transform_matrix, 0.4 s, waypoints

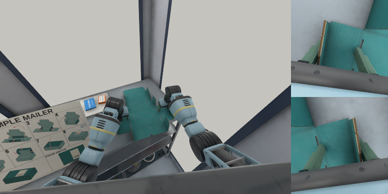R 595 -189 16, 22 9 -97, 21 -98 -5, 72. L 524 121 16, 25 2 -97, 24 -97 4, 72. Base. Head -5 42. Camera 93 -7 599, 74 -6 -67, -9 -100 0
right matrix: 0.952 0.212 0.222 0.595 0.195 -0.976 0.093 -0.189 0.236 -0.046 -0.971 0.016; gripper: 0.072
left matrix: 0.941 0.235 0.245 0.524 0.237 -0.971 0.021 0.121 0.243 0.039 -0.969 0.016; gripper: 0.072
base: 0.000 0.000 0.000
head: -0.086 0.734

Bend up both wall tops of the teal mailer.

right matrix: 0.893 0.407 0.191 0.613 0.382 -0.911 0.156 -0.179 0.237 -0.066 -0.969 0.016; gripper: 0.070
left matrix: 0.876 0.412 0.250 0.486 0.417 -0.908 0.036 0.098 0.242 0.073 -0.968 0.019; gripper: 0.070
